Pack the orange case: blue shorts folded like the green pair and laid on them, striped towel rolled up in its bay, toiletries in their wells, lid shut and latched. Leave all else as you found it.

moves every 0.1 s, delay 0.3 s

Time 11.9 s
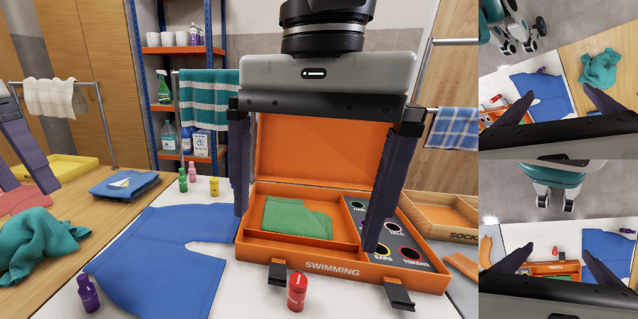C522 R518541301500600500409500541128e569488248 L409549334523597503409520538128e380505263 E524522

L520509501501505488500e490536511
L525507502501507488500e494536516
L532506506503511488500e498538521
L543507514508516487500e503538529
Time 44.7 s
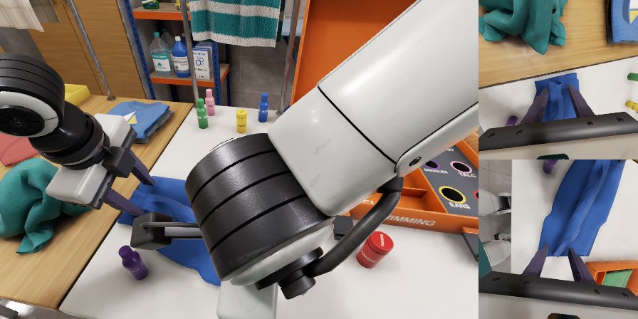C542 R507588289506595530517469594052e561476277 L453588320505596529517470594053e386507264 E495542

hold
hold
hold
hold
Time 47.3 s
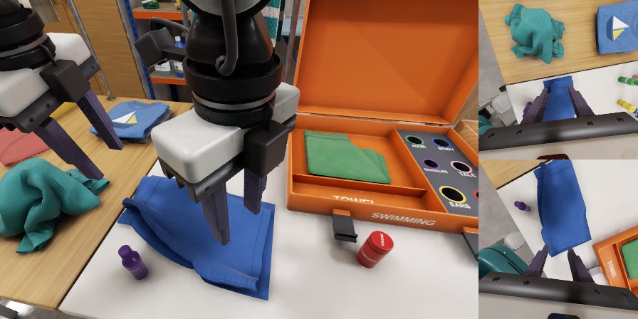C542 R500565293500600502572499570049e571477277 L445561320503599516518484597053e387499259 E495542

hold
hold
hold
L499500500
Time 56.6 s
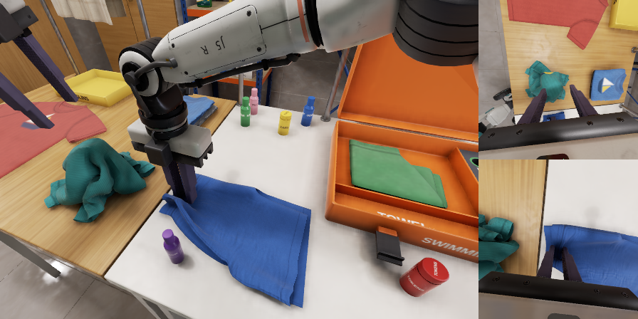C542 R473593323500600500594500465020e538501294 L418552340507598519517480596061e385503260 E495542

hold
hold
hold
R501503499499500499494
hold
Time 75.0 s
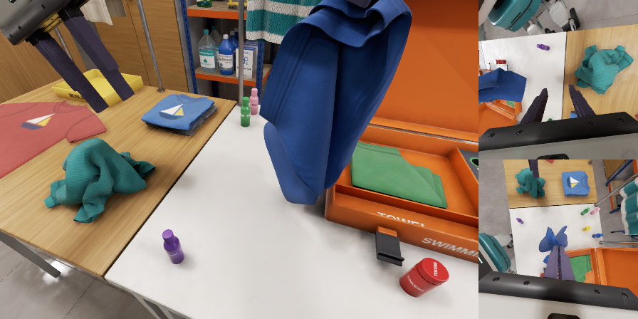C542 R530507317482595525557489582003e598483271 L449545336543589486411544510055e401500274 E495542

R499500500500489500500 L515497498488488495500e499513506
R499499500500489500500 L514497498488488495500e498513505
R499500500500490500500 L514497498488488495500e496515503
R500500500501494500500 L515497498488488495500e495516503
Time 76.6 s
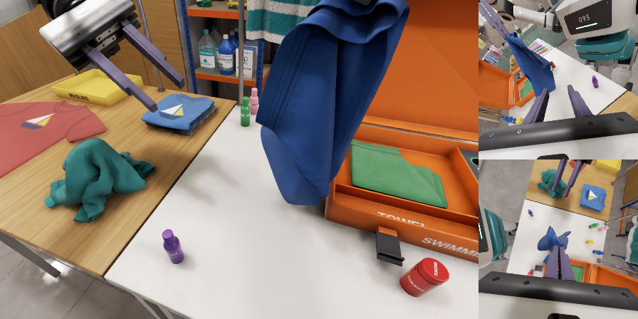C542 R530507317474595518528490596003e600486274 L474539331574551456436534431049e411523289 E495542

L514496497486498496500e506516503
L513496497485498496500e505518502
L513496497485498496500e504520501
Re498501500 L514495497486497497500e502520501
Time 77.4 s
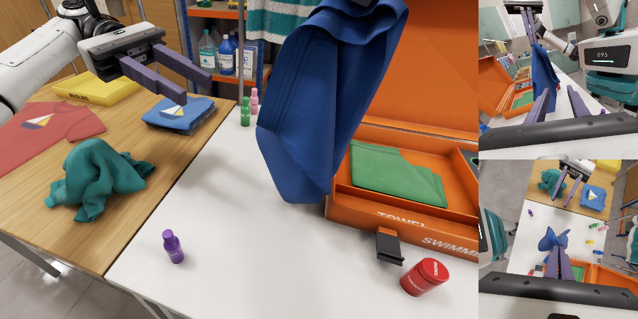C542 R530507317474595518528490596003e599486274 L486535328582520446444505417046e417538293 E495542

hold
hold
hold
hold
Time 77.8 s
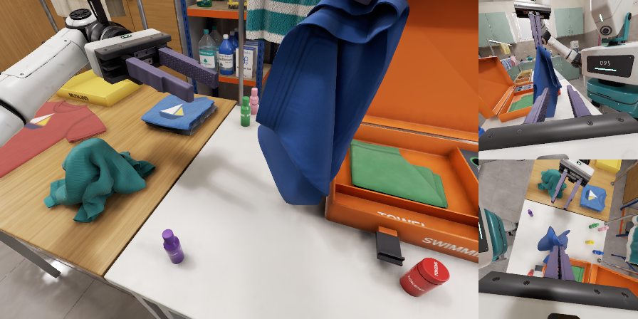C542 R530506317474595518528490596003e599486274 L488534327583514445445499416046e417541293 E495542

hold
hold
hold
hold
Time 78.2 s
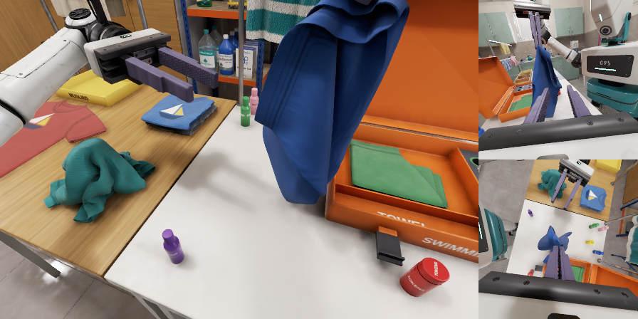C542 R530506317474595518528490596003e599486274 L488534327583514445445500416046e417541293 E495542

hold
hold
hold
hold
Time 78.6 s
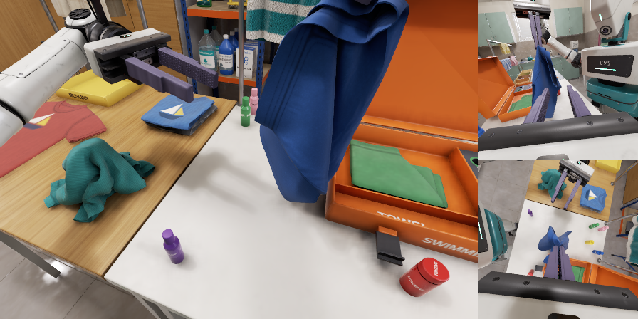C542 R530506317474595518528490596003e599486274 L488534327583514446445500416046e417541293 E495542

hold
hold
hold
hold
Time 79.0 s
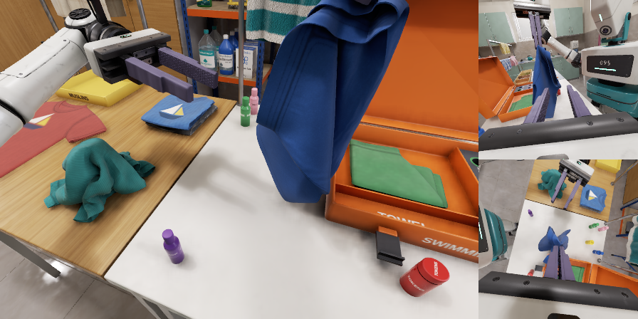C542 R530506317474595518528490596003e599486274 L488534327583514446445500416046e417541293 E495542

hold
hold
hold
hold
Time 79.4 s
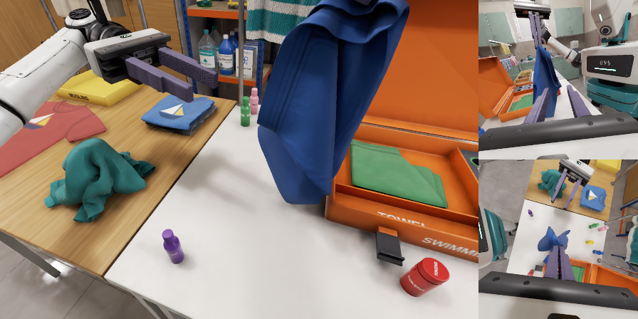C542 R530506317474595518528490596003e599486274 L488534327583514446445500416046e417541293 E495542

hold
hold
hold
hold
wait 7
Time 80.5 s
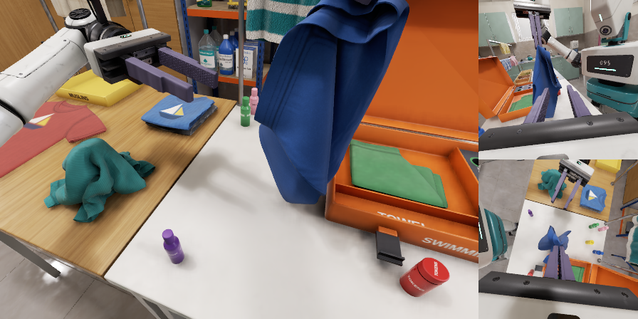C542 R530506317474595518528490596003e599486274 L488534327583514446445500416046e417541293 E495542

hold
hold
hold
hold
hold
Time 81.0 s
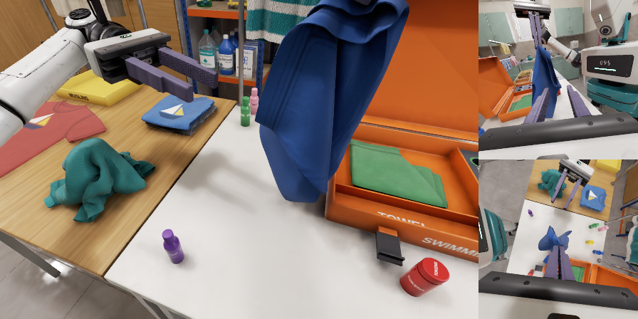C542 R530506317474595518528490596003e599486274 L488534327583514446445500416046e417541293 E495542

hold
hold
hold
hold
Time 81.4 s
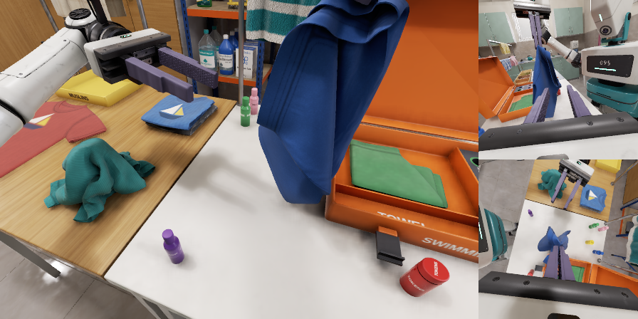C542 R530506317474595518528490596003e599486274 L488534327583514446445500416046e417541293 E495542

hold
L509502495500499500500
L517503491e494512497
L518503490501499501500e497513498
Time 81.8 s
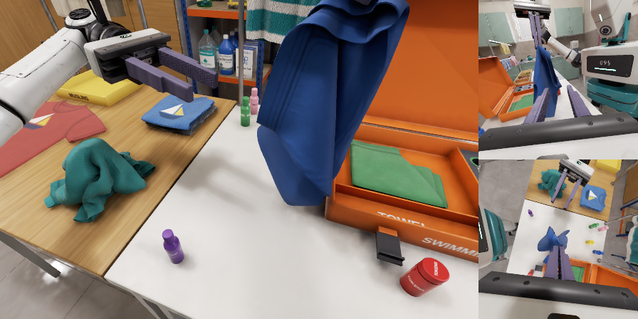C542 R530506317474595518528490596003e599486274 L488534327583514446445500416046e417541293 E495542

L518502491501499501500
L518502491501498501500
L517503491
L516503492500499501500
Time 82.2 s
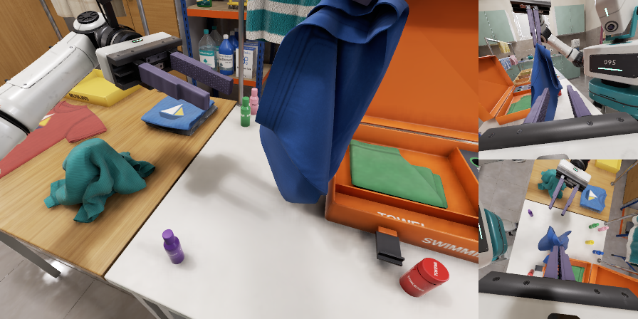C542 R530507317474595518528490596003e600486274 L495535324583516447446500416046e415545292 E495542

L515502492500499501500e502510499
L515502491e503512499
L515503491
L516503491
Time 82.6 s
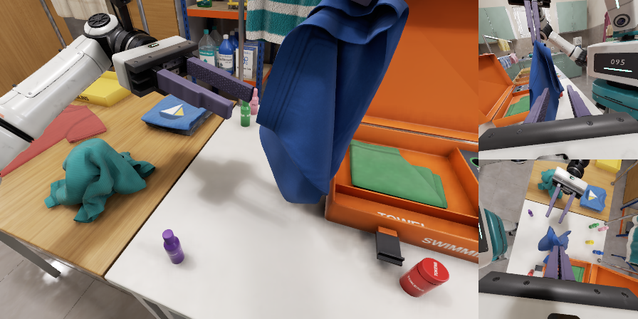C542 R530507317474595518528490596003e600486274 L503536320584517448448500415046e414548291 E495542

L516503491500500500497
L514502492
L511502493
L508502495
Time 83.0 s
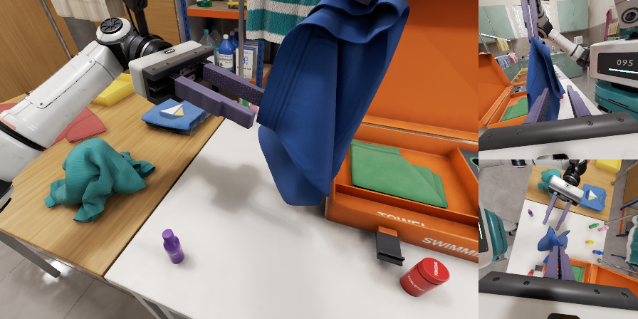C542 R530506317474595518528490596003e599486274 L510538316584517449448500415046e416552291 E495542

L506502497
hold
L501500499
L500499499500500500486
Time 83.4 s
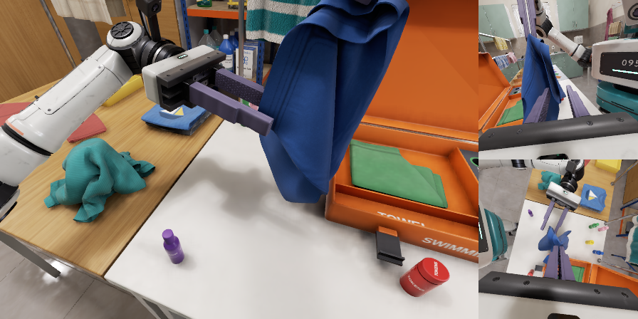C542 R530506317474595518528490596003e599486274 L514538313584518449448500415043e417553291 E495542

hold
hold
L500500501500500500486
hold
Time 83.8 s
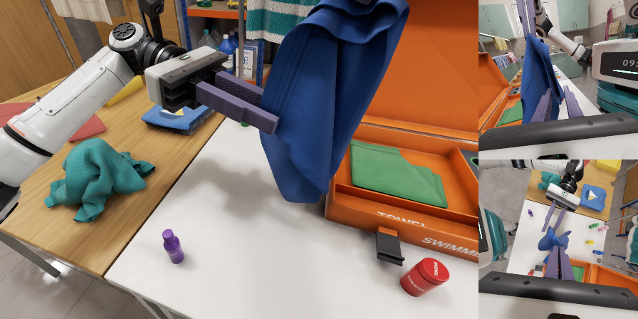C542 R530506317474595518528490596003e599486274 L515538313584518449448500415029e417554291 E495542

hold
L500500499500500500493
L500500499500500500493
L500500500500500500495
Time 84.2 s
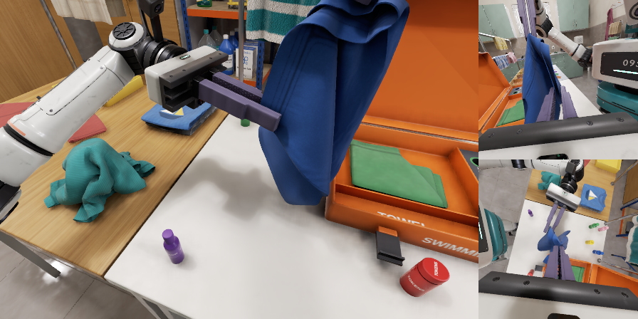C542 R530506317474595518528490596003e599486274 L515538313584518449448499415015e417553291 E495542

hold
hold
hold
hold
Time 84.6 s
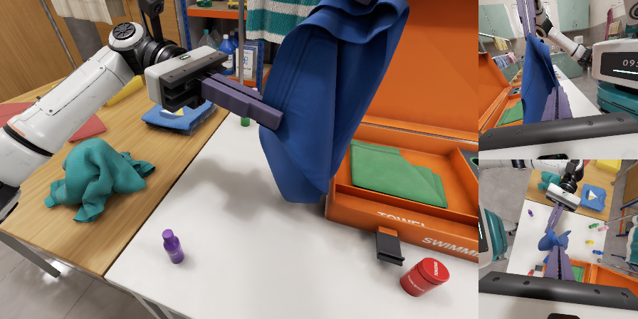C542 R530506317474595518528490596003e599486274 L515538313584518449448500415003e417554291 E495542

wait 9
R500500500500503499500 L493498505504496502500
R499501500500506498500 L487497509507492504500
R499501499500506498500 L485495510508491505500
R500502499499506499500 L487494511509491505500
R500502499499506499500e498495496 L489494511509491506500
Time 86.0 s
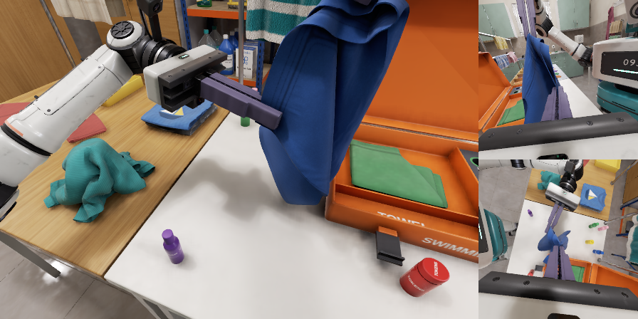C542 R530506317475595518528490595003e599486274 L515538313584518449449500414003e415553291 E495542

R499502499499506498500 L489494511508491506500
R499502499500506498500 L491493511508491505500
R500502499500506499500 L493493510508491505500
R500502498499506499500 L495493509508491505500
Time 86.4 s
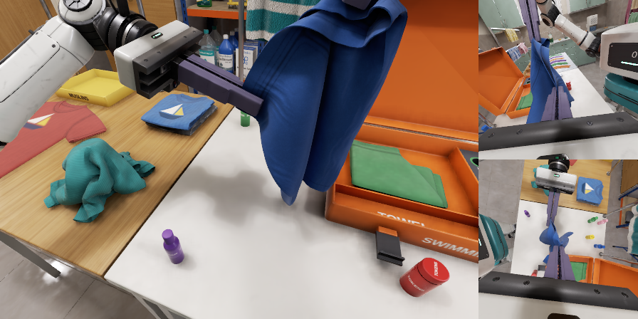C542 R530508317479596519538490592003e598484273 L508536318589533467462509408003e407547288 E495542

R500502498499507498500 L497492509509492505500
R500503498500508499500 L499491508512496506500
R500503498500508501500 L501490507514500508500
R499503497500509502500 L501489507515502509500
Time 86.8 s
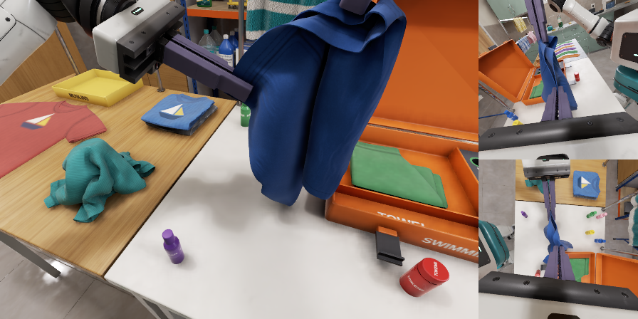C542 R530509316483597520546490588003e597483272 L505533323589543484474518405003e401541286 E495542

R499503497501509502500 L501488508516502508500
R499503497501509501500 L501487508516502508500e507476501
R499503496500509502500 L501487509516502508500
R498503496500509502500 L501488510516502508500
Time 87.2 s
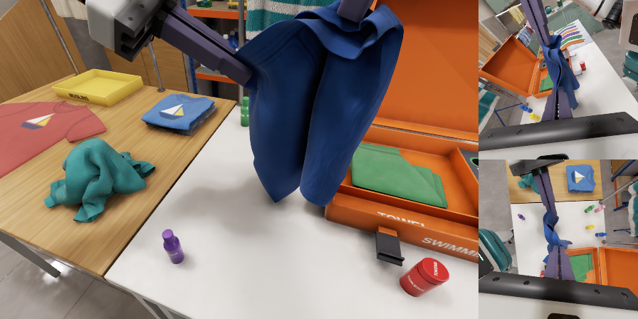C542 R529510315486597522558490581003e597482271 L505528326583555495473534410003e403533286 E495542

R498503497501509502500 L501488510515501508500
R499503497501509501500 L502490510515501508500
R499503497500510501500 L502491511516503508500
R499503497500512503500 L504492511514507506500
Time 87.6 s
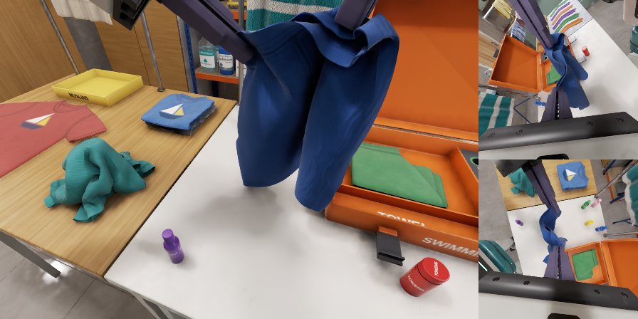C542 R529511314487596525569491572003e598482269 L505522331576564508464551422003e406523287 E495542

R499503497500514504500e503496492 L506493510511510504500
R499502497500514504500 L509494510510512504500
R498502497500514504500 L511494511511512504500
R499502498500515504500 L513495511511512504500
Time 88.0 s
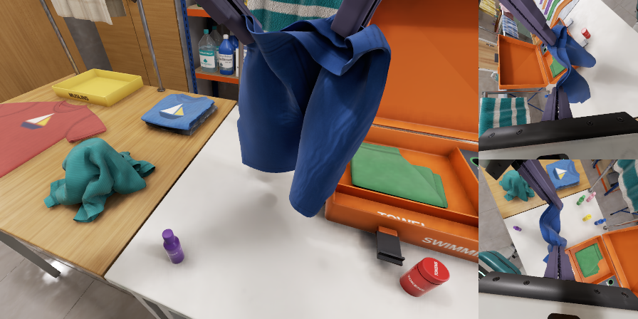C542 R528513313488595527580493560003e599481268 L506518335569570519454563437003e411516287 E495542

R499502498500515504500 L514495511511512504500
R499502498500514504500 L514496511511512504500
R499502498500514504500 L514496510510512503500
R499501498500515504500 L514497509510512503500
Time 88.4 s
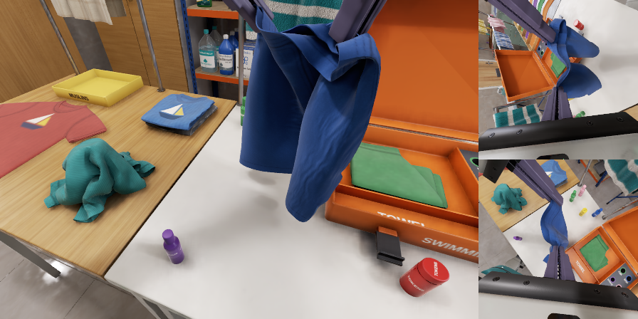C542 R528514311489595530591498541003e599479265 L511516340568571517440568458003e420514290 E495542

R499501499500515504500 L514498507511512504500
R499502499500513504500 L513498506510511503500
R499502499499512504500 L512498505508509501500
R499501500499512504500e500501503 L512499504507509501500
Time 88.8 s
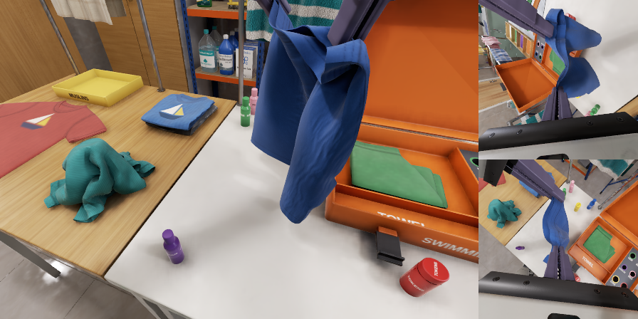C542 R527515311490594532598504519003e599478262 L517514344567572515430569481003e430511291 E495542

R499500500500512504500 L512499504507509501500
R500501500500511504500 L513499503507510501500
R499501499500511504500 L513499503507510501500
R499501499499512504500 L513499502507509501500
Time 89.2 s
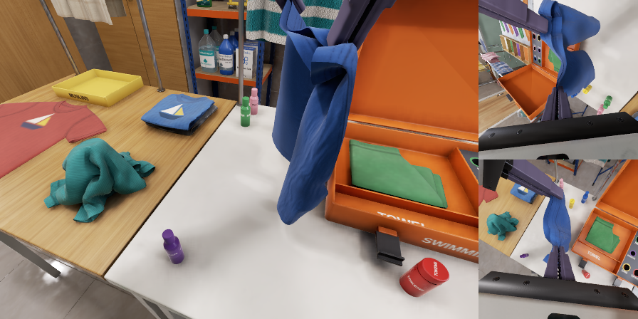C542 R527516310491594533599510499003e599478262 L523514347567573514426568502003e438509291 E495542

R499501500499512504500e499501502 L513499502507509501500
R499500500500512504500e500504506 L512499501507509501500
R500500500500511504500 L513500500507509501500
R500500500500511504500 L513500500507509501500
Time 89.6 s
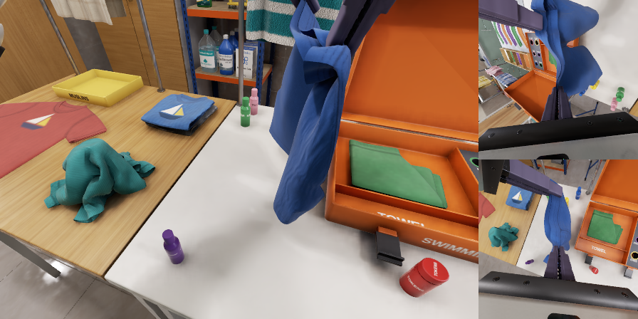C542 R526516310491593535597515484003e599477261 L528514348568573511427566518003e446507290 E495542

R500500500499511504500 L512500499506509501500
R500500500499507502500 L507500499504506501500
hold
R499500500
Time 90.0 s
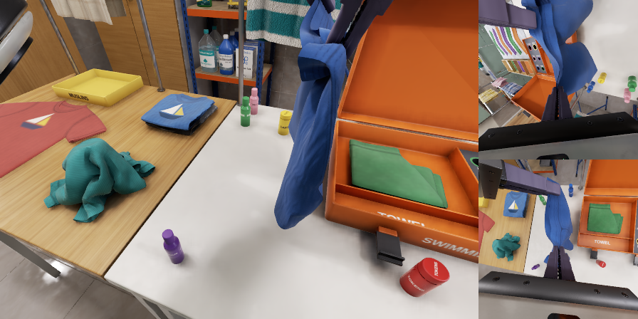C542 R526516310492593536591522464003e599478262 L534513348568573509430561537003e455504288 E495542

hold
hold
hold
hold
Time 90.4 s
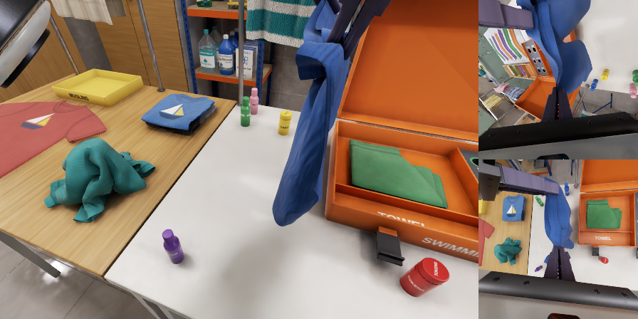C542 R526516310492593535588523458003e598477262 L536513348568573508432559543003e460503286 E495542

hold
hold
hold
hold
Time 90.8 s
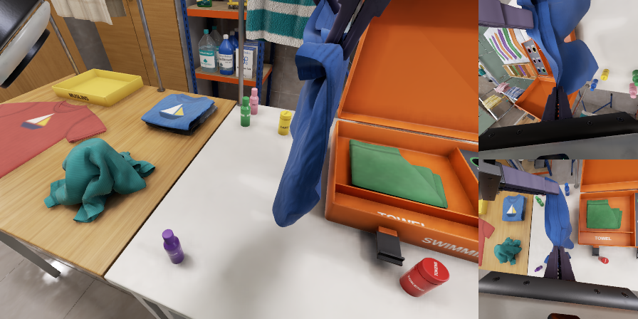C542 R526516310492593536588523459003e598477262 L536513348568573508432559543003e459503286 E495542

hold
hold
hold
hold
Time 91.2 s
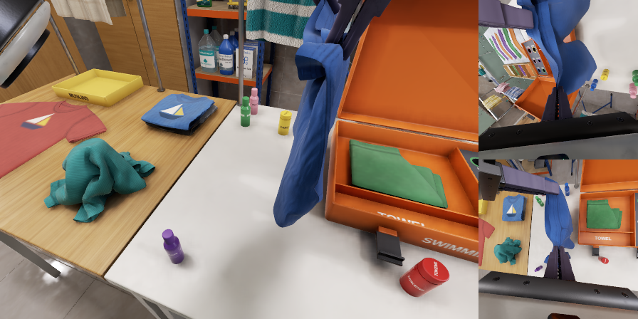C542 R526516310492593535588523459003e598477262 L536513348568573508432559543003e459503286 E495542

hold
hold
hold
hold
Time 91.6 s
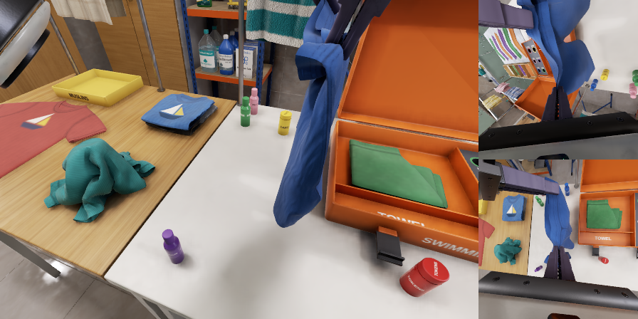C542 R526516310492593535588523459003e598477262 L536513348568573508432559543003e459503286 E495542

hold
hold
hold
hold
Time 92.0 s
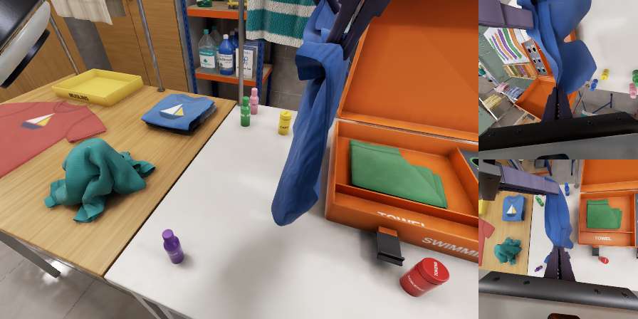C542 R526516310492593536588523459003e598477262 L536513348568573508432559543003e459503286 E495542

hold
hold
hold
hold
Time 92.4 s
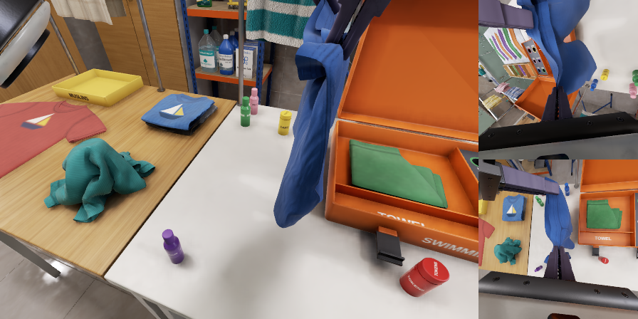C542 R526516310492593536588523459003e598477262 L536513348568573508432559543003e459503286 E495542

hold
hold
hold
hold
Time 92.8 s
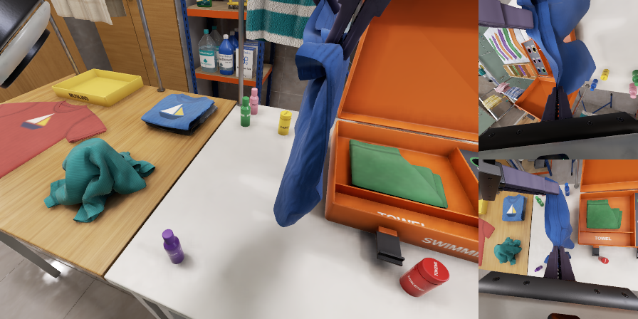C542 R526516310492593536588523459003e598477262 L536513348568573508432559543003e459503286 E495542

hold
R508505497 L507504498
R515510494 L514509495501499499500
R516511494e518512500 L514512495
R512511496e515514505 L510511496501500498500
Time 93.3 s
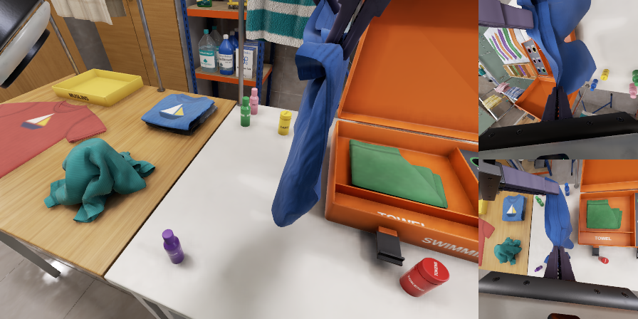C542 R526516310492593536588523459003e598477262 L536513348568573508432559543003e459503286 E495542

R509512497e511511504 L507511497
R507512498 L505511498500499499500
R504511498 L503510499e490507503
R501511499 L501510500501500499500
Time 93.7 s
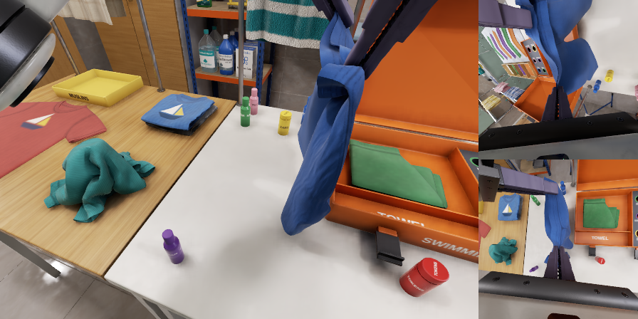C542 R532521308492593536588524459003e605482262 L541518346569572509432559543003e455509290 E495542

R498512501 L497510501500500500500
R494511502 L493511502500501501500
R488511504 L488510504500501502500
R484511506499500501500 L485510505499501502500
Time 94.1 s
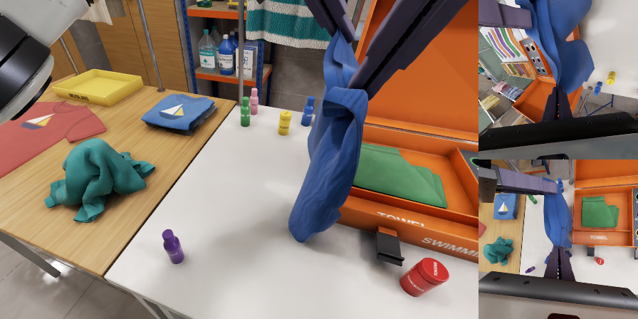C542 R534526307492593536588523459003e608485262 L543522346569571510432560542003e450513292 E495542

R483512506 L483511506499501502500
R483513506 L482512507500501502500
R482514506 L482514507500501502500
R482516507 L482516507
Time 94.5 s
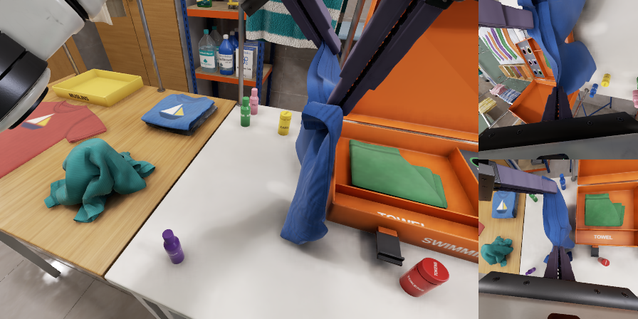C542 R530531309492593535588523459003e605484265 L539527347568572510431559543003e447515293 E495542

R481519507499500501500 L482519507500501501500
R480520507 L480520507500501501500
R480521508 L479522507500501502500
R479522507 L479522508
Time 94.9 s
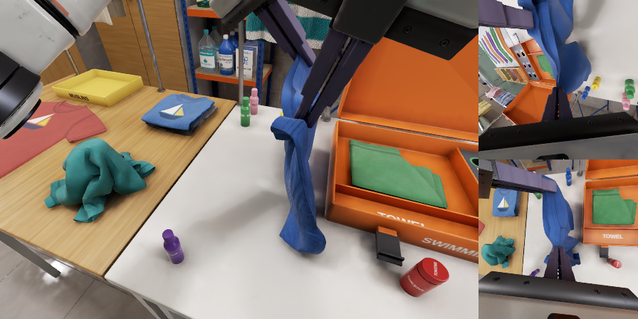C542 R522538312492593535588523458003e599483270 L530534350566574508430558543003e442519295 E495542

R479522507e480499511 L479523508e485510500
R479523508e479500511 L479524508499500502500
R479523508e479502513 L479524507
R479523507499499501500e479504514 L479524508500501501500
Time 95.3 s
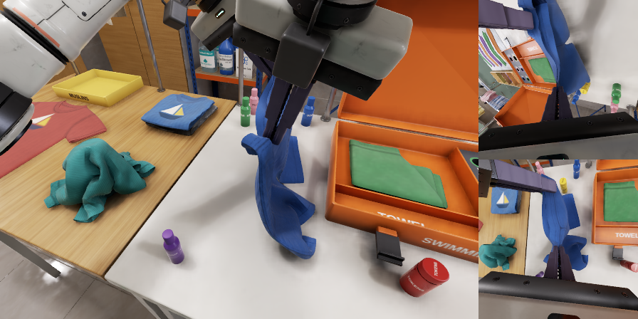C542 R512548315491594534588523458003e592483277 L521544353565576508430556544003e435526296 E495542

R479522507 L480523508500501501500
R481521507 L481523507500501502500
R482520507 L481522507
R481519507500500501500 L481521507500500502500
